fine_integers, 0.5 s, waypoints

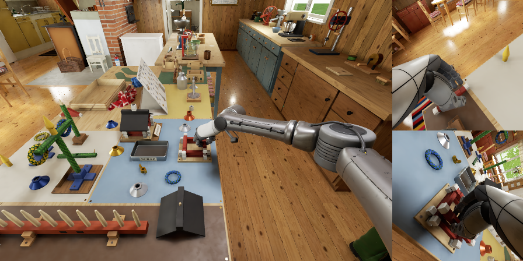R 777 -39 73, 40 -1 -92, -7 100 -4, 13, tips 16 36 134, 25 66 135, 7 65 135, -11 46 60. L 480 843 111, 20 -12 -97, -23 -97 7, 27, tips 15 -29 134, 25 -73 136, 6 -72 136, -11 -43 71. Base. Head 0 38. Camera 142 3 646, 79 0 -62, 0 -100 0
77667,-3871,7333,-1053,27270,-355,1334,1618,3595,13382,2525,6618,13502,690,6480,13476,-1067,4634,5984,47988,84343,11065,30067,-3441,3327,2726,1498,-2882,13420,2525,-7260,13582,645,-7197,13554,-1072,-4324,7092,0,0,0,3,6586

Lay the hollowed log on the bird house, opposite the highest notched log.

77670,-3867,7325,-1054,27271,-357,1,1722,5009,12961,2433,5997,13303,642,5763,13148,-1063,4548,6044,42661,89291,5978,30304,-21,3924,2752,1498,-2883,13417,2523,-7264,13580,643,-7191,13551,-1073,-4317,7093,-3,15,0,-14,6589
